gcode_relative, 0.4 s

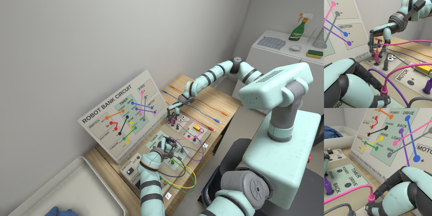R 525 113 909, -38 55 -74, 83 55 -1, 2, tips 13 29 104, 13 50 105, 5 37 55. L 432 208 908, -37 -65 -66, -87 49 1, 2, tips 13 -28 104, 13 -47 106, 6 -38 53. Base. Camera 221 446 1568, 48 -43 -77, -74 -67 -9

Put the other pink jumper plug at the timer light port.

T1 G91 G1 X-0.4 Y-0.9 Z-4.1 A0.0 B0.0 C0.0 S0.2
T1 M100 (thumb) 1.2 3.8 -1.0
T1 M100 (index) 0.0 -2.0 -1.0
T2 G91 G1 X-0.3 Y-0.6 Z-4.5 A0.1 B-0.4 C0.0 S0.0
T2 M100 (thumb) 0.2 -7.0 -3.2
T2 M100 (index) 2.0 7.1 -4.0
